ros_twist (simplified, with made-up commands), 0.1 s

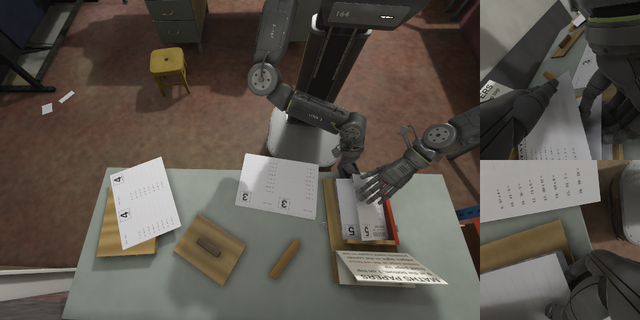R 507 80 764, 76 54 -37, -29 -23 -93, 7, tips 13 29 104, 18 50 105, 3 48 105, -10 45 102, -23 45 92. L 507 126 803, 9 -9 -99, -71 69 -13, 26, tips 47 -87 63, 22 -121 81, 3 -129 86, -15 -122 82, -33 -103 71. Base. Camera 795 -216 1484, -40 -11 -91, -18 98 -4

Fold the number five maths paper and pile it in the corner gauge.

right_twist: {linear: {x: -0.097, y: 0.062, z: 0.002}, angular: {x: -0.01, y: 0.09, z: 0.03}}
right_gripper: {position: 0.014}
right_thumb: {thumb_x: 0.000, thumb_y: 0.000, thumb_z: 0.000}
right_index: {index_x: 0.000, index_y: 0.000, index_z: 0.000}
right_middle: {middle_x: 0.000, middle_y: 0.000, middle_z: 0.000}
right_ring: {ring_x: 0.000, ring_y: 0.019, ring_z: 0.000}
right_little: {little_x: 0.000, little_y: 0.000, little_z: 0.000}
left_twist: {linear: {x: 0.004, y: 0.002, z: -0.010}, angular: {x: 0.00, y: 0.00, z: 0.00}}
left_gripper: {position: 0.026}
left_thumb: {thumb_x: 0.000, thumb_y: 0.000, thumb_z: 0.000}
left_index: {index_x: 0.000, index_y: 0.000, index_z: 0.000}
left_middle: {middle_x: 0.000, middle_y: 0.000, middle_z: 0.000}
left_ring: {ring_x: 0.000, ring_y: 0.000, ring_z: 0.000}
left_little: {little_x: 0.000, little_y: 0.000, little_z: 0.000}
cmd_vel: {linear: {x: 0.000, y: 0.000}, angular: {z: 0.00}}
